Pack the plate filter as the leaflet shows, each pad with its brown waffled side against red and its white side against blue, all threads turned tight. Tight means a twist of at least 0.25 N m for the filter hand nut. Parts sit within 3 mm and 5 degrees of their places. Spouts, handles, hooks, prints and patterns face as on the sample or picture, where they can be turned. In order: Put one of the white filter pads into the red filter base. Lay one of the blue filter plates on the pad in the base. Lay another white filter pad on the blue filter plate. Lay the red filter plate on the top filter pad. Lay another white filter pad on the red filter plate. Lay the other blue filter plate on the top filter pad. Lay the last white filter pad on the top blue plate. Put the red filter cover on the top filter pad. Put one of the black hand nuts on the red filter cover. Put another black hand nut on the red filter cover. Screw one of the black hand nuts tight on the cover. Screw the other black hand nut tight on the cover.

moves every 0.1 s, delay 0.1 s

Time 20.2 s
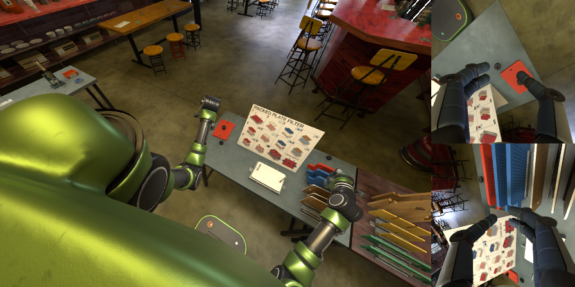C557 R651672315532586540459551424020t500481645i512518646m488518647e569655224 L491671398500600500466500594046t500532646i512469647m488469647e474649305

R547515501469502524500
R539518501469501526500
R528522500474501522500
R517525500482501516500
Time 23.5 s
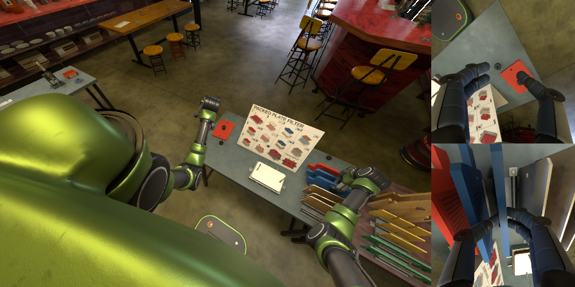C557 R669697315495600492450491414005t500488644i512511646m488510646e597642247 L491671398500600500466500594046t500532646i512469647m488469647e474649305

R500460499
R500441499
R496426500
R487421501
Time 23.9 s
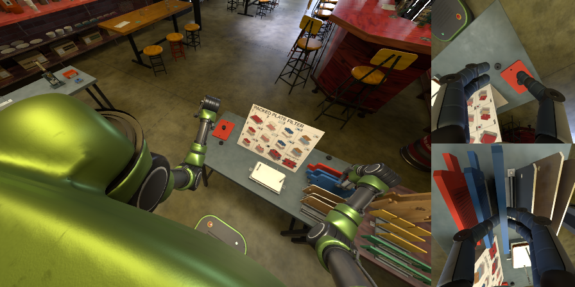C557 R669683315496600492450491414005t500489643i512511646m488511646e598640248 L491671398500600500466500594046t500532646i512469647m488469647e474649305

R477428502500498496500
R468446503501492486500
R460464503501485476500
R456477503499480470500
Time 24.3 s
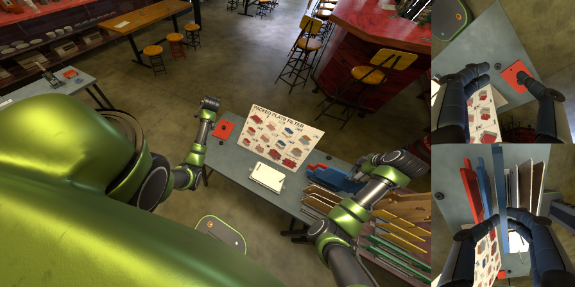C557 R663662316502600493452495413005t500489643i512511646m488511646e596641250 L491671398500600500466500594046t500532646i512469647m488469647e474649304

R454484503496477468500t500526485i500476488
R453489504493476468500
R453493504491476469500
R454496504489476471500
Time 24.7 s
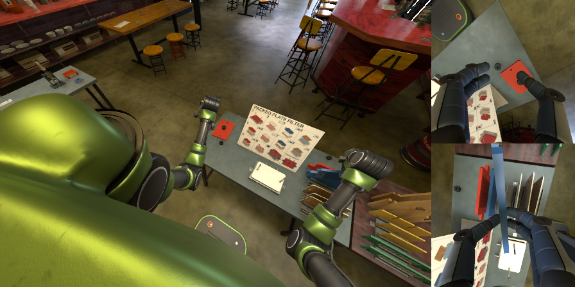C557 R649655317540592496476506403005t500489643i512511646m488511646e579650242 L491671398500600500466500594046t500532646i512469647m488469647e474649305

R455499504487476472500
R456501504486476472500
R457504503485476472500
R458506502484476472500
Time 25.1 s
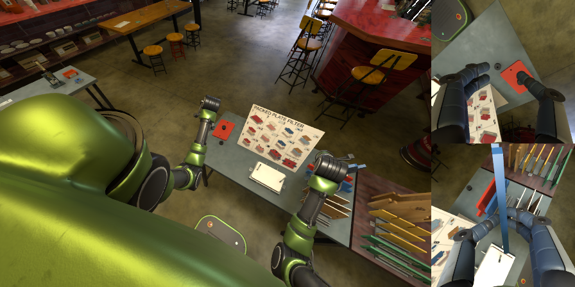C557 R634654318569572501506495400005t500489643i512511646m488511646e566654230 L491671398500600500466500594046t500532646i512469647m488469647e474649305

R459507502483476473500
R461509502483476473500
R462510502483476473500
R463512502483476472500
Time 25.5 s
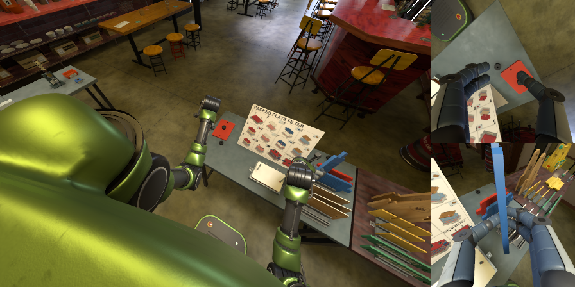C557 R620656320588546513529471409005t500489643i512511646m488511646e560656217 L491671398500600500466500594046t500532646i512469647m488469647e474649305

R464513502482477472500
R465514501482477472500
R466515501483478472500t500526486i500475487
R467517501483478472500
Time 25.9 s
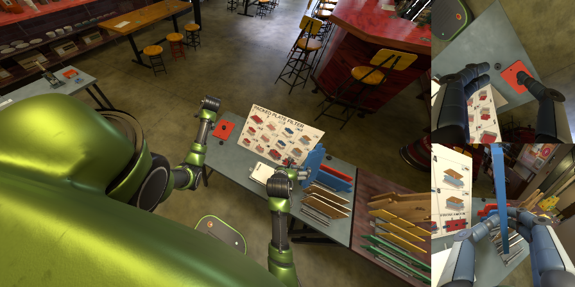C557 R608660321593519532537442428005t500489643i512511646m488511646e559656206 L491671398500600500466500594046t500532646i512469647m488469647e474649305

R468518501483478471500
R469520500483478471500
R470522500483478471500
R471525500483478471500
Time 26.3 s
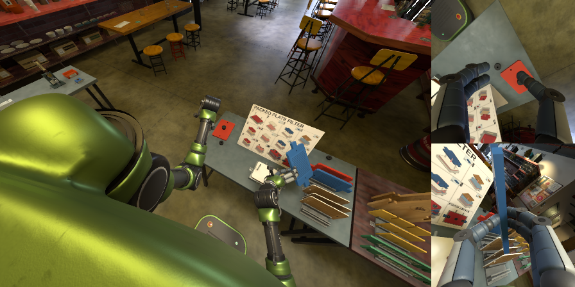C557 R595666322582494557526415454005t500489644i512511646m488511647e561654195 L491671398500600500466500594046t500532646i512469647m488469647e474649305

R471529501483479471500
R473533501483479470500
R476537500485482473500
R483540500489487481500
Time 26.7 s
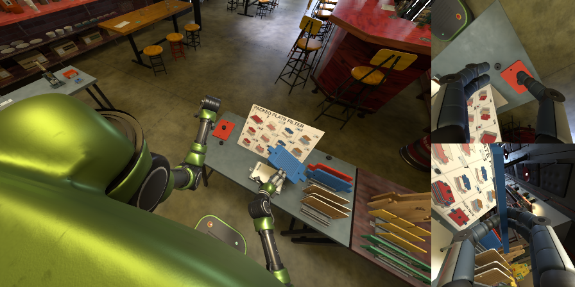C557 R586675323563483576505404474005t500489643i512511646m488511647e563653192 L491671398500600500466500594046t500532646i512469647m488469647e474649305

R489538500493493490500
R495532500497497496500
R498523499
R500515499t500525487i500475486m500474486
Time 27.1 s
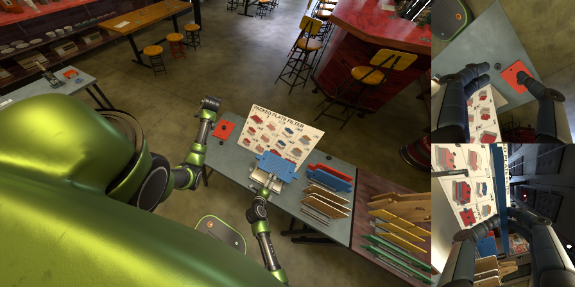C557 R581688324550481584490402484005t500489643i512511646m488511647e563653193 L491671398500600500466500594046t500532646i512469647m488469647e474649305

R500508499
R500504499
hold
hold
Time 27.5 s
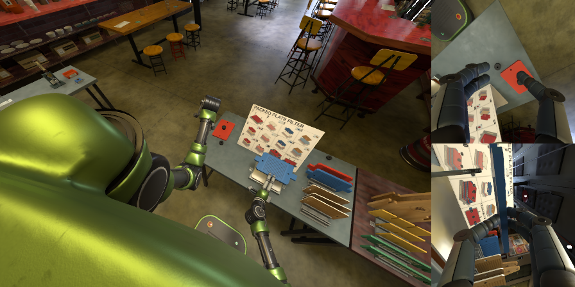C557 R581692323550481584490402484005t500489644i512511646m488511647e563654194 L491671398500600500466500594046t500532646i512469647m488469647e474649305

hold
R499501497499500500500
R498504495498500501500
R497507493496500501500
R496510493496500501500
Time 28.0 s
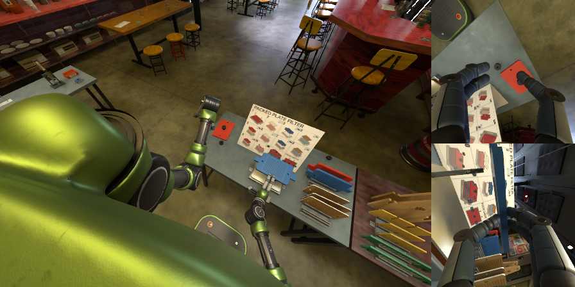C557 R580693323550482585491402485005t500489644i512511646m488511647e563653194 L491671398500600500466500594046t500532646i512469647m488469647e474649305

R497511495497500501500
R498511497
R500509498
R500507499
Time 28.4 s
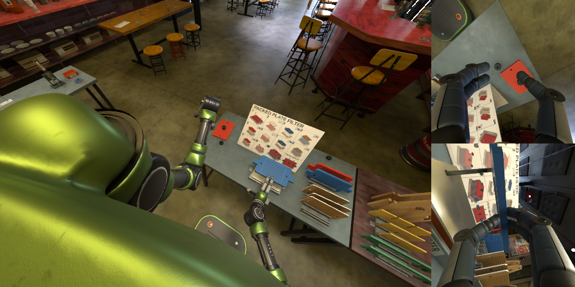C557 R579697322550486585492401489005t500489644i512511646m488511647e563653194 L491671398500600500466500594046t500532646i512469647m488469647e474649305

R500503499500500500500
hold
hold
hold
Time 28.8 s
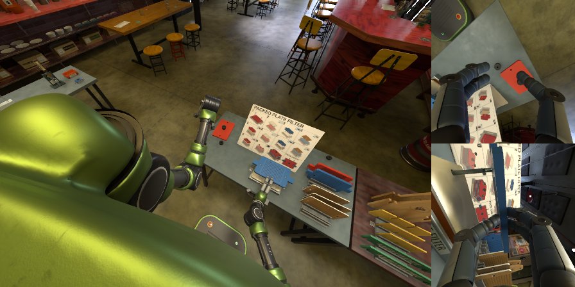C557 R580699321551487585492401489005t500489644i512511646m488511647e563654194 L491671398500600500466500594046t500532646i512469647m488469647e474649305

R500506499498500502500
R500513499495500503500
R500522500492500505500t500524488i500474485m500473485
R500526500490500507500t500519492i500480490m500479490
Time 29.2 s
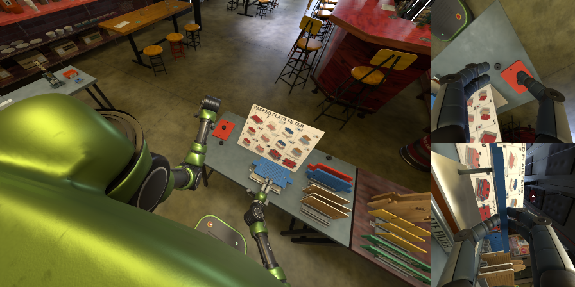C557 R580702321551491586494400493005t500489644i512511646m488511647e563654194 L491671398500600500466500594046t500532646i512469647m488469647e474649305

R500524500490500507500t500507497i500493497m500493497
R500518500492500505500t500499500i500501500m500501500
R500510499t500498500i500502500m500502500
Rt500498500i500502500m500502500
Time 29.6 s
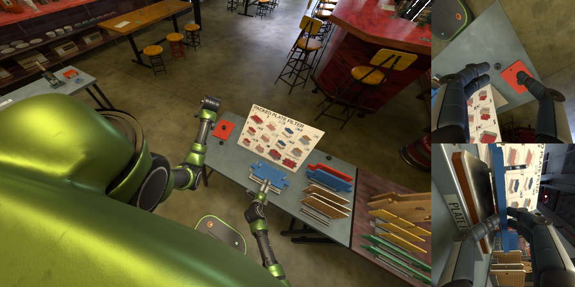C557 R580710322551504586501400504009t500487644i512513647m488513647e562654196 L491671398500600500466500594046t500532646i512469647m488469647e474649305

hold
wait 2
R499500499
R499500498t500501499
R498502496
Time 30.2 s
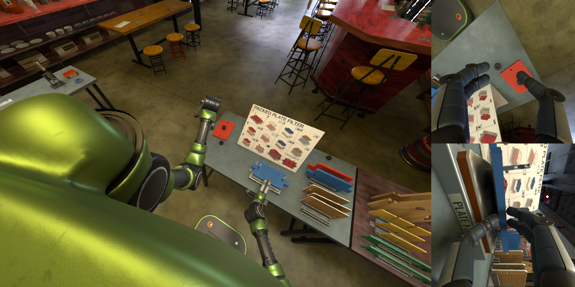C557 R580711322551505586502400505012t500485644i512514647m488514647e562654197 L491671398500600500466500594046t500532646i512469647m488469647e474649305

R497503494t500497500i500504500m500504500
R495505492t500494501i500505500m500506500
R494505490t500493501
R493501486t500492501
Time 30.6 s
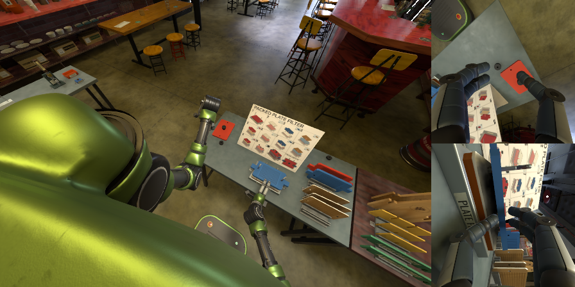C557 R579712320551505586501400505018t500483644i512518647m488518647e562654196 L491671398500600500466500594046t500532646i512469647m488469647e475649305

R493493482501501501500t500492502
R502470483504505505500t500496501
R513449485508511511500t500502501
R524440487512518518500t500504500
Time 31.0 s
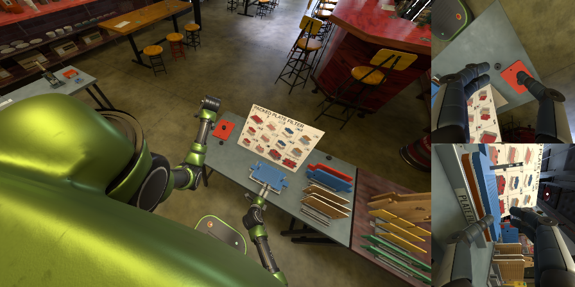C557 R578707315554505584505400502027t500476645i512519647m488520647e564653191 L491671398500600500466500594046t500532646i512469647m488469647e474649305

R529444488515524523500
R532452489517527525500
R534460490517529526500
R535466490517530527500
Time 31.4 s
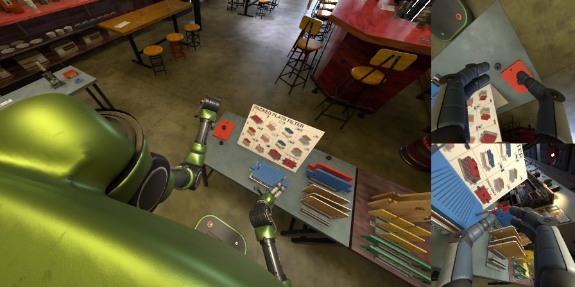C557 R589689311573510567530406481023t500479645i512519647m488520647e564651186 L491671398500600500466500594046t500532646i512469647m488469647e475649305

R535470490517530527500
R536474489517530526500
R536477489517530526500t500504500i500496500m500495499
R537479490517531526500t500504499i500497499
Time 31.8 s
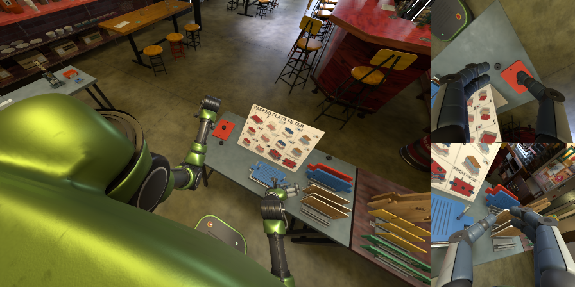C557 R603678307588529538546429447022t500480645i512518647m488519647e558652190 L491671398500600500466500594046t500532646i512469647m488469647e475649305

R537482490517531526500t500513495i500490497m500489496
R538484490517531525500t500502499i500498499m500498499
R539486489517531525500t500509497i500493498m500493498
R540488489516531525500t500496503i500502502m500503502
